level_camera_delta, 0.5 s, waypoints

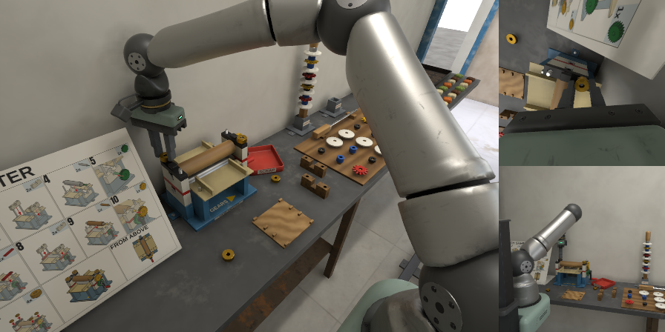R -190 392 540, 0 100 0, -93 0 37, 25. Base. Camera 569, 1 62 78, 100 -2 0

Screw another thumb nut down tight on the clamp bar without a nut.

R500501500500616500475 B500500500
